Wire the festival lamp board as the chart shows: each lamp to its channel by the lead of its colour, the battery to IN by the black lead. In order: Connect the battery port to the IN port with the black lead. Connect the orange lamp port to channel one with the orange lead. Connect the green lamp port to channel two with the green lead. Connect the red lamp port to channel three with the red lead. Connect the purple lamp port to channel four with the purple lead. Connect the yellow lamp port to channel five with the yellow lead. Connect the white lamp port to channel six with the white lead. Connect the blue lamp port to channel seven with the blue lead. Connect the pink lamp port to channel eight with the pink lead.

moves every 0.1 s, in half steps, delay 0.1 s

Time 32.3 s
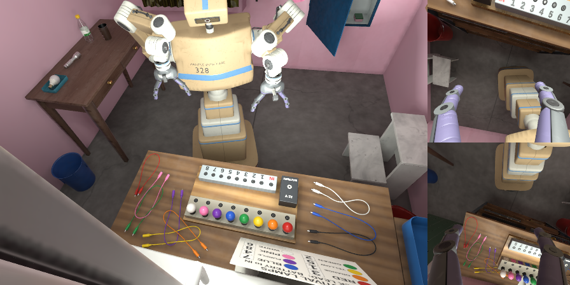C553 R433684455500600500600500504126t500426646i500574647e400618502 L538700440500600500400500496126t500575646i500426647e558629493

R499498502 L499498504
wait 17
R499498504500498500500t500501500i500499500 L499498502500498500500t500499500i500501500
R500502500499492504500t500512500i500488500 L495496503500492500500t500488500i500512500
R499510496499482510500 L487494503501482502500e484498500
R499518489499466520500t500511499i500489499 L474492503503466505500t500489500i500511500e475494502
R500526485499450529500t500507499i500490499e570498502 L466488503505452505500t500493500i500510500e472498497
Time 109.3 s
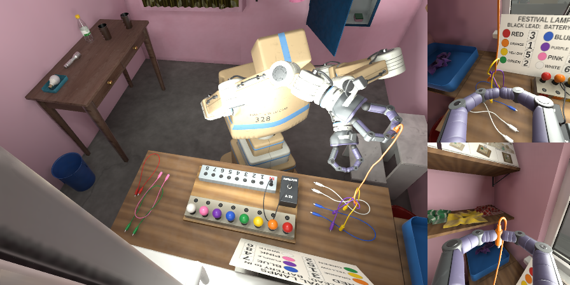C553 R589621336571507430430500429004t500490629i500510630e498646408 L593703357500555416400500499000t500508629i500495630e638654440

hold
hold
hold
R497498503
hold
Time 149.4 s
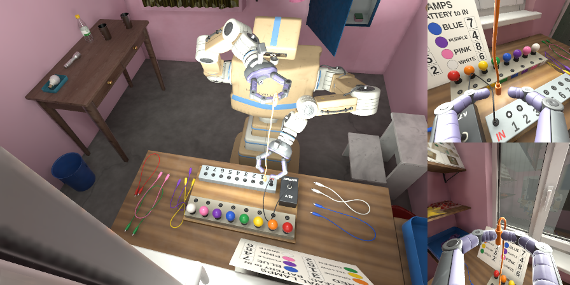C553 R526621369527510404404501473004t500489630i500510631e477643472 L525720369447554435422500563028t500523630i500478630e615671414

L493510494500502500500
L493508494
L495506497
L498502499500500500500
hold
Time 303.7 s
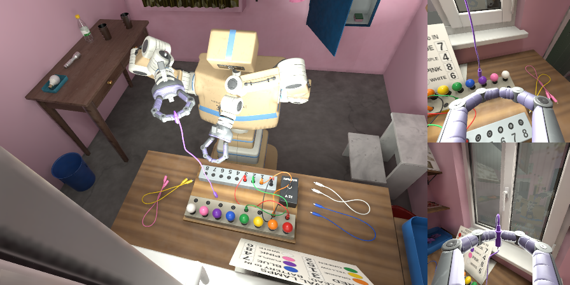C553 R459621359528507404404501472004t500489630i500510631e411644463 L473703377460554426412500548000t500508630i500495630e551645426

Li500502499
hold
R503498503 L504498501t500499499
R506498502 L506498500
Li500502498
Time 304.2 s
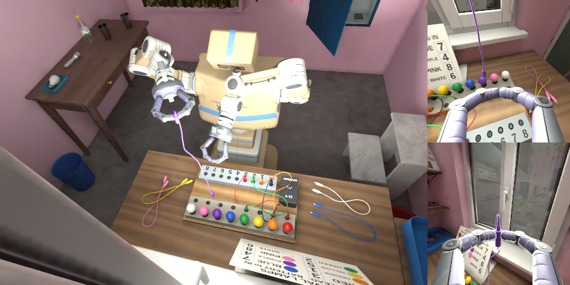C553 R459621360528507404404501472004t500489630i500510631e411644463 L473703377460554426412500548000t500508630i500495631e551645425

hold
hold
Li500502499
hold
hold
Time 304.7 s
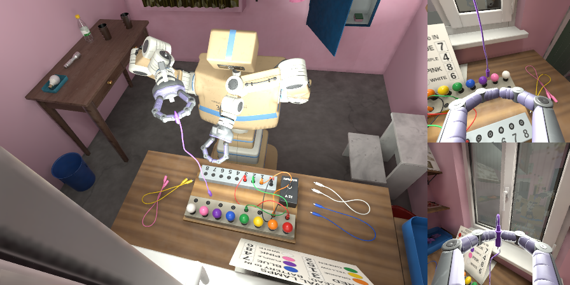C553 R460621359528507404404501472004t500489630i500510631e411644463 L474703376460554426412500548000t500508630i500495630e551645425

hold
hold
hold
hold
hold
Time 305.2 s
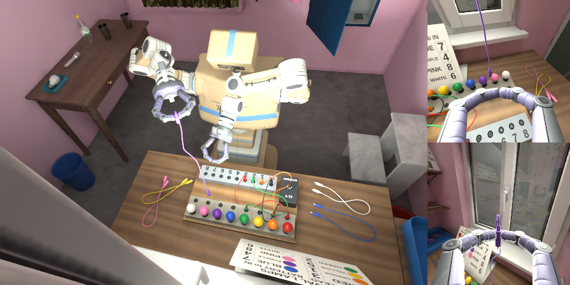C553 R460621359528507404404501472004t500489630i500510631e411644463 L474703376460554426412500548000t500508630i500495630e551645425

hold
hold
hold
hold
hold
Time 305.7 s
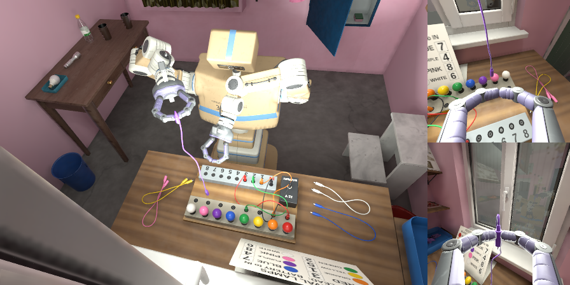C553 R460621359528507404404501472004t500489630i500510631e411644463 L474703376460554426412500548000t500508630i500495630e551645425

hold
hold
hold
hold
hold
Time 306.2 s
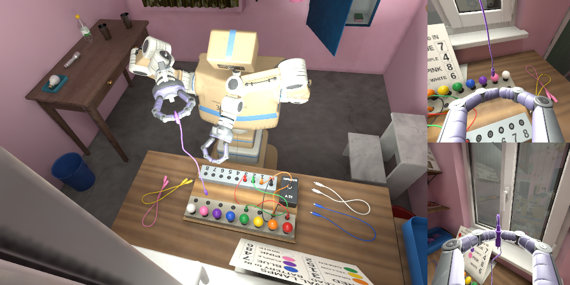C553 R460621359528507404404501472004t500489630i500510631e411644463 L474703376460554426412500548000t500508630i500495630e551645425

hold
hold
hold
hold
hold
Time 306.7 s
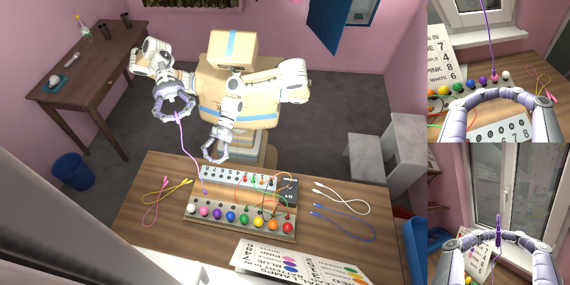C553 R460621359528507404404501472004t500489630i500510631e411644463 L474703376460554426412500548000t500508630i500495630e551645425

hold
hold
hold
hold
Li500503499
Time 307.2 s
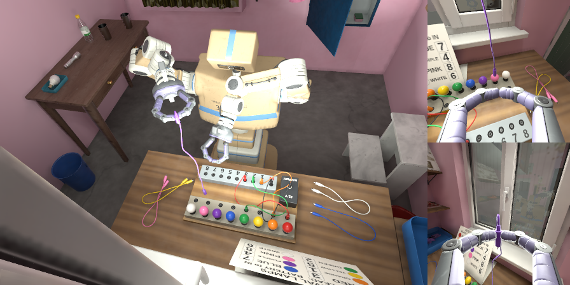C553 R460621359528507404404501472004t500489630i500510631e411644463 L474703376460554426412500548000t500508630i500495630e551645425

L502498501
L498504491t500502500i500498500
L494514478t500510501i500489500
L486530453502500501500t500514501i500483500
L479546432t500513501i500485500
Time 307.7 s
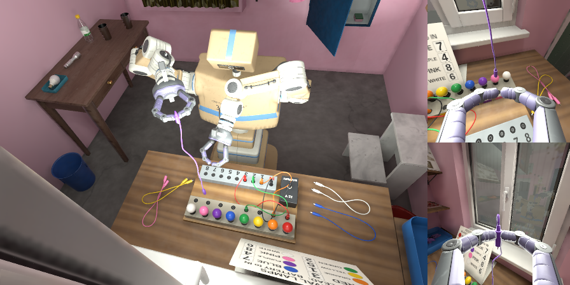C553 R460621359528507404404501472004t500489630i500510631e411644463 L472706371460555427412500548013t500517631i500487630e550648422

L477554423t500507500
L475552425t500502499
R503496505 L479540440
L482530458
L488518476
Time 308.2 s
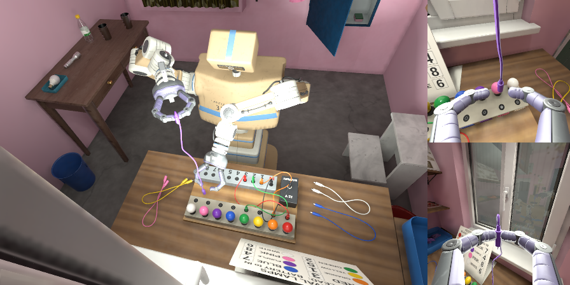C553 R460621359528507404404501472004t500489630i500510631e411644463 L466719355460555427412500548029t500523630i500478630e544659413

L493508486
L500502494
hold
hold
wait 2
L497498503t500493500i500505500
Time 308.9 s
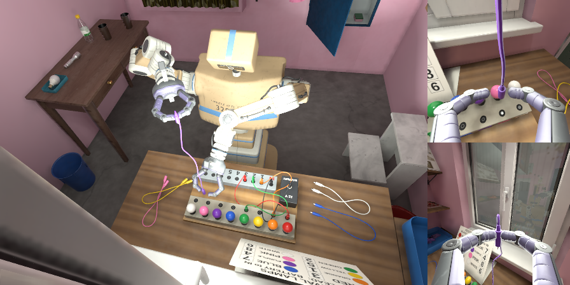C553 R460621360528507404404501472004t500489630i500510631e411644463 L464720352460555427412500548029t500523630i500478630e543661413

L491500504498500499500
hold
Li500505500
Lt500499500i500505500
Lt500498500i500505500
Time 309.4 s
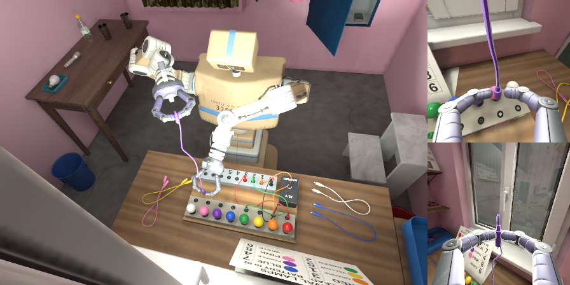C553 R460621359528507404404501472004t500489630i500510631e411644463 L463721353460554426412500548016t500516630i500483630e541662413

Lt500497500i500505500
Lt500497500i500505500
Lt500496500i500505500
Lt500498498i500505497
Lt500491493i500515489
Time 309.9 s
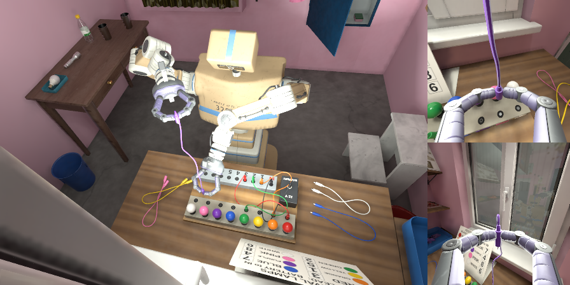C553 R460621359528507404404501472004t500489630i500510631e411644463 L463721353460554426412500548008t500513631i500488631e541662413

Lt500485488i500524480
Lt500483488i500525480
Li500525482
Lt500484491i500525483
hold
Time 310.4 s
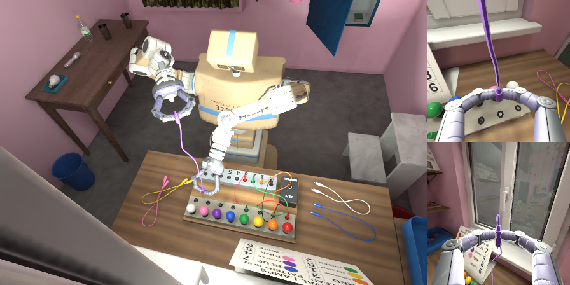C553 R460621359528507404404501472004t500489630i500510631e411644463 L463721353460554426412500548005t500511628i500490628e541662413

Lt500488493i500520488
Lt500496497i500508496
Lt500501499i500500499
L501498502502498501500t500503499i500498499
Lt500505499i500496499
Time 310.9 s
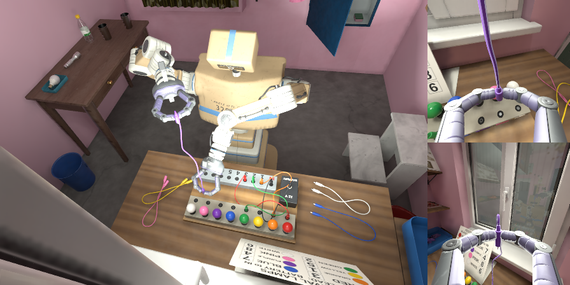C553 R460621359528507404404501472004t500489630i500510631e411644463 L463721353460554426412500548008t500513628i500489630e541662413

L505494505t500510502i500489500
L508492508t500510502i500489501
L506492508t500505502i500492502
Li500497501
hold
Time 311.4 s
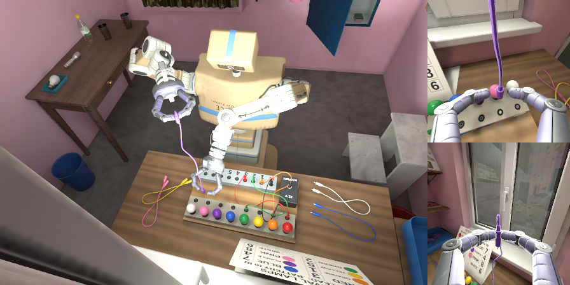C553 R460621360528507404404501472004t500489630i500510631e411644463 L463720354460555427412500547029t500523630i500478630e541661413

Lt500499500
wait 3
L499500502498502501500t500495500i500505500
L497502503
hold
Lt500497500i500505500
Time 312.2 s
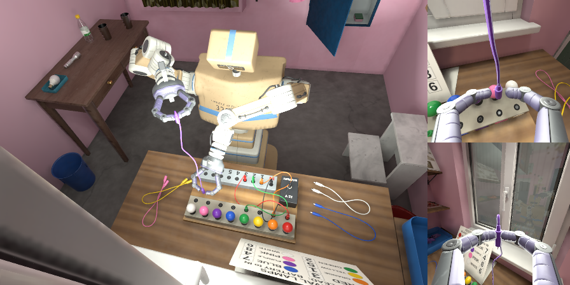C553 R460621359528507404404501472004t500489630i500510631e411644463 L463720354459554426412500548019t500518630i500482630e541661413

Li500505500
Lt500498500
Lt500497500i500505500
Lt500496500i500505500
Li500505500
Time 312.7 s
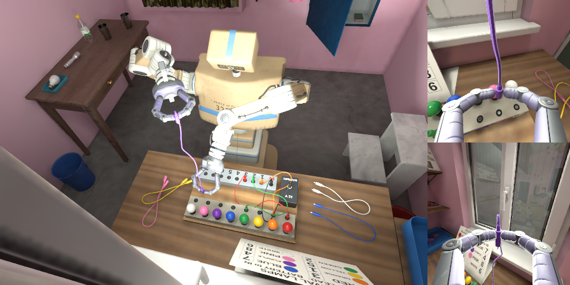C553 R460621359528507404404501472004t500489630i500510631e411644463 L463720354459554426412500548010t500514630i500488631e541661413

Rt500508496i500485490 Lt500498498i500504497
Lt500491494i500515490
Lt500485489i500524481
Lt500483488i500525480
Lt500483489i500526480
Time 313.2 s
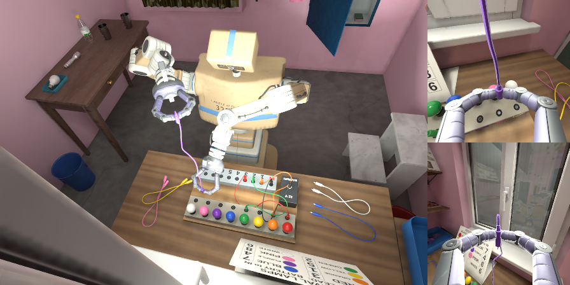C553 R460621359528507404404501472004t500489630i500510631e411644463 L463720354459554426412500548006t500512628i500490629e541661413

hold
hold
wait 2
R503512503502498501500 L513496499496498501500
R503530505506498502500 L526498497493496502500
R500560506510498503500 L543512495491496504500
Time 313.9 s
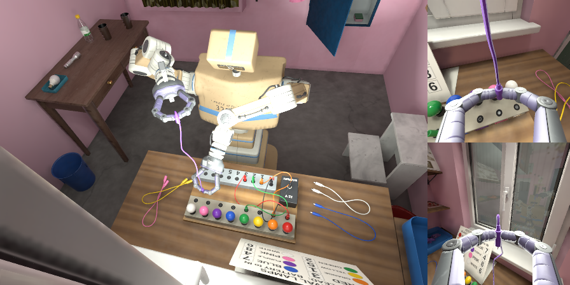C553 R460623360528508404404501472004t500489630i500510631e410645463 L464720354460553425412500547005t500512629i500490629e542661413

R502584509514498504500 L553528494488496505500
R502596509517496505500t500509495i500484489 L556548492491496504500
R502592509517496505500t500511493i500481486e472520495 L550562493e514524477
R500572506514496504500t500513492i500479484e480516497 L534560497
R500544506510498503500t500514491i500477482 L519548499
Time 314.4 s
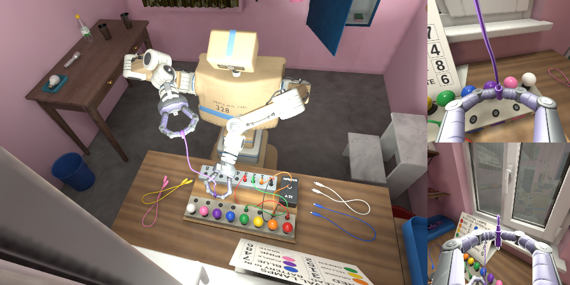C553 R459643361530519407405501470004t500489630i500510631e403650462 L475730351461547421411501545005t500512629i500490629e547664408

R501518504 L508530500
R503506503t500510494i500482487 L504516501
Rt500507496i500485490
L501500502
hold
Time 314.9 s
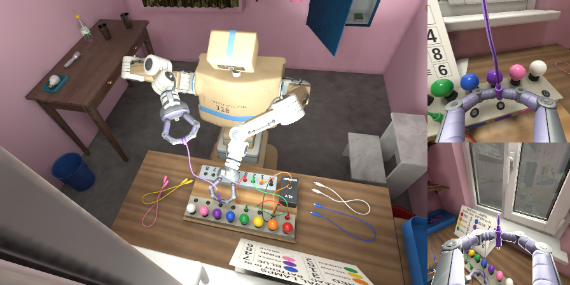C553 R459649362531523408405502469004t500489630i500510631e401651462 L477738351461547421411501545005t500512629i500490629e547667406

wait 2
L503500503
L503504503498500501500
L503508503
L501508502
L501506502
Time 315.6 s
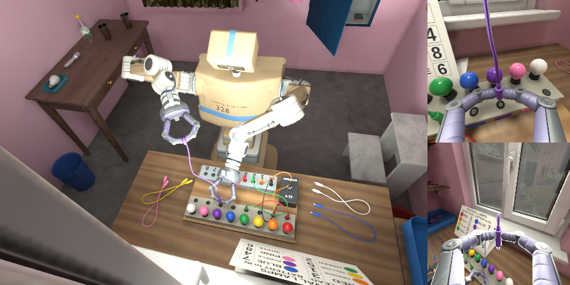C553 R459649362531523408405502469004t500489630i500510631e401651462 L478739351461546420411501545005t500512629i500490629e546669406

L501506502
L501508502
L501508502498500501500
L501508502
L501508502
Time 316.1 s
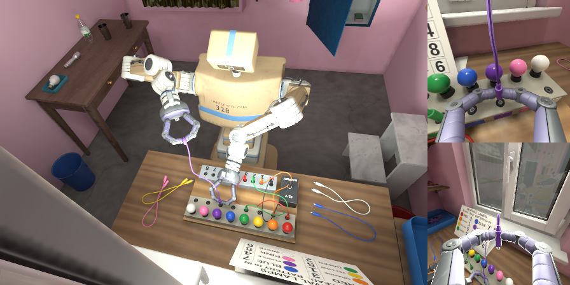C553 R459649362531523408405502469004t500489630i500510631e401651462 L477741351460545420411501545005t500512629i500490629e545670405

L501506502
L501506502
L503508503
L503510503
L501510502e507520488
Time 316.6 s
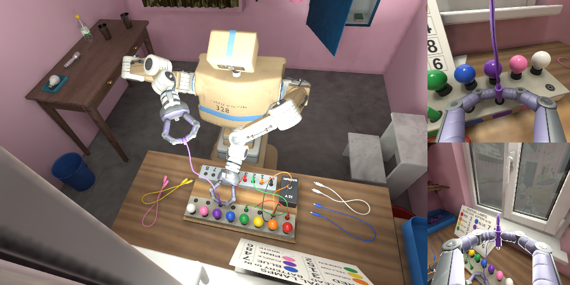C553 R459649362531523408405502469004t500489630i500510631e401651462 L477744351460545420411501545005t500512629i500490629e544673404

L501508502e510524484
L503510503e506522487
L501514502
L501516502
L503518503
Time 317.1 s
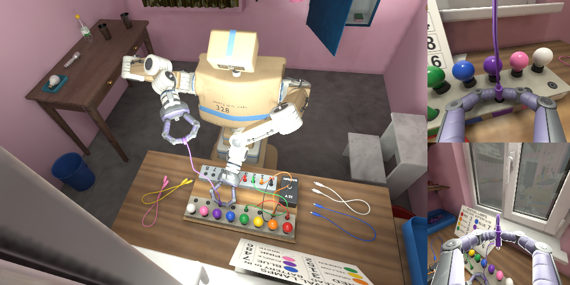C553 R459649362531523408405502469004t500489630i500510631e401651462 L477746351460544420411501545005t500512629i500490630e545676402

L503520503
L503520503t500484490i500527479
L503520505
L502498501500500500500
L501496502
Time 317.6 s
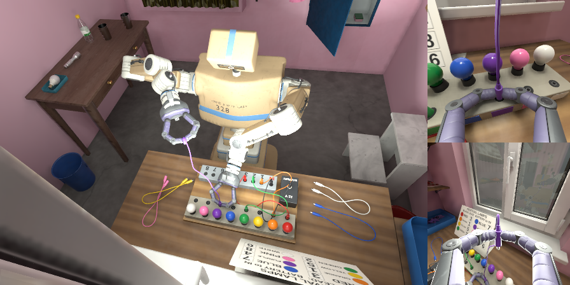C553 R459649362531523408405502469004t500489630i500510631e401651462 L477748351460544419410501545005t500512628i500490629e545677402

L501498502500500500500t500483489i500527480
hold
hold
hold
L503502503
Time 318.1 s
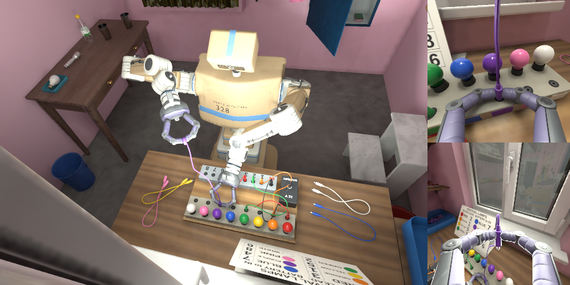C553 R459649362531523408405502469004t500489630i500510631e401651462 L477747351460544419411501545005t500512628i500490630e545677402

L503506503
hold
L503506503502500499500
hold
hold
L502498501500500500500
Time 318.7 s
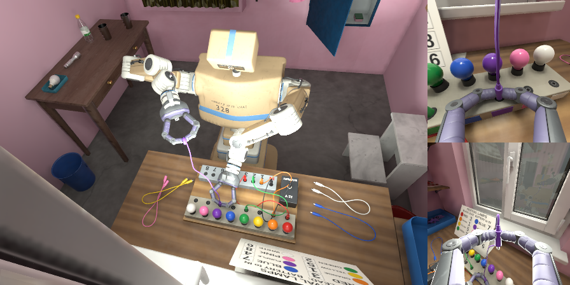C553 R459649362531523408405502469004t500489630i500510631e401651462 L477747351460545420411501545005t500512629i500490630e545677402

hold
hold
hold
L501496502
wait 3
Lt500484489i500526480
Lt500492495i500514492
Lt500501500i500501500
Lt500502500i500498500
Lt500504500i500496500
Lt500504500
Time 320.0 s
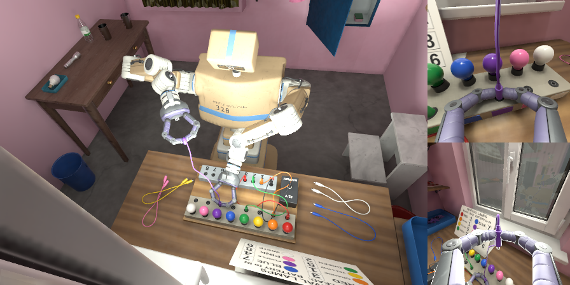C553 R459649362531523408405502469004t500489630i500510631e401651462 L477747351460544420411501545009t500514629i500488630e545677402

hold
Lt500501500i500498500
Li500498500
Lt500500501
hold
L503500505
L506502508
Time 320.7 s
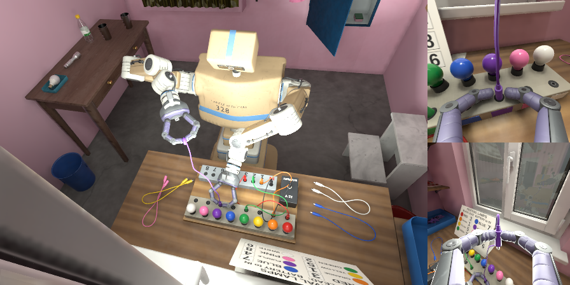C553 R459649362531523408405502469004t500489630i500510631e401651462 L477747351460544420410501545016t500517630i500484630e545677402

L511496520
L516482531
L523464545502500499500
L530452560
L532434558
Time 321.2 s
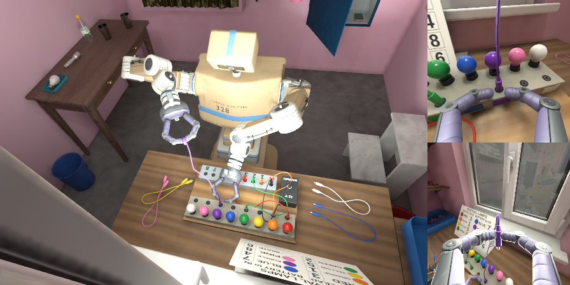C553 R459649362531523408405502469004t500489630i500510631e401651462 L481743358460545420411501545016t500517630i500484630e547671404

L530418549501500498500
R503508503500502500500 L538406527503502497500
R507522506502504501500 L554408500505504495500
R512550507504508501500 L577422475508506494500e637464499
R520582511506514502500 L600440458510508492500e667490495
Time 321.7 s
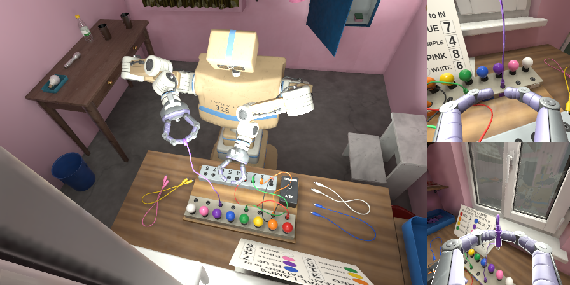C553 R459651362529524407405502470004t500489630i500510631e401651462 L489725366460548422412502547016t500517630i500484630e558659408

R523610516508520502500 L615462448510508494500e675520495
R525624521508522502500t500509495i500484489 L621476443509506496500e667540503
R523626521508522502500t500511493i500482487 L618486445506502500500e642548511
R521618520508520502500t500513492i500479484 L606490452504498501500e613546518
R516594517508516500500t500514491i500477482 L584492465501496502500e580538517
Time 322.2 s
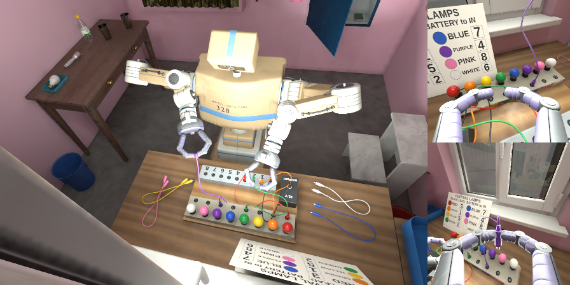C553 R465682366513530405401502487004t500489630i500510631e409652454 L520716351458555428414501551016t500517630i500484630e604665410

R511568513506512500500t500516489i500475479 L556494478e548528513
R502532507502508501500t500518488i500473477 L526492488e521512508
R499512504t500514491i500477482 L509494496500498500500e504504501
Rt500510494i500481487
Rt500507496i500485490
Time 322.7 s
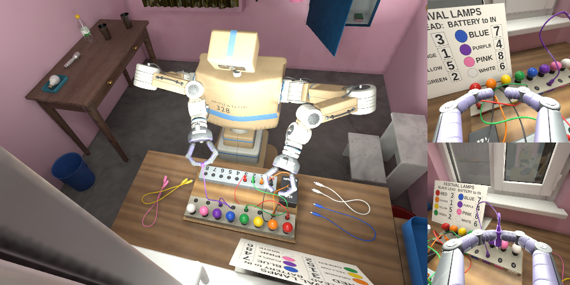C553 R467694368506533406400502495004t500489630i500510631e415652450 L530715346459555427413500549016t500517630i500484630e611668412

hold
R499498504
L497498503
L495496505
L495496505
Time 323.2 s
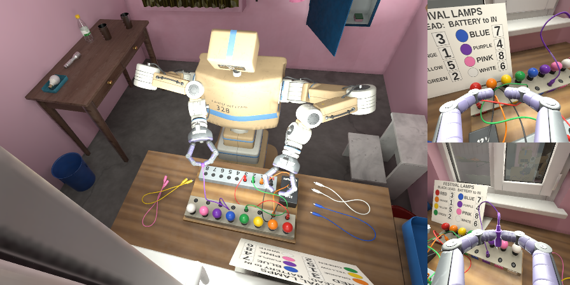C553 R467694368505533406400502495004t500489630i500510631e415652450 L530715347459555427413500549016t500517630i500484630e611668412

hold
hold
hold
B496500503
B486499510
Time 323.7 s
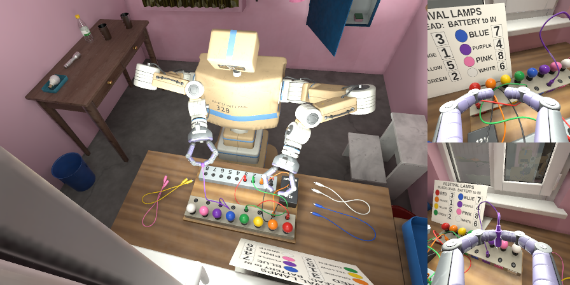C553 R467695368506533406400502495004t500489630i500510631e416652450 L530716347459555427413500549016t500517630i500484630e611668413

B471497520
B458495531
B447493539
B440493543
B437493545
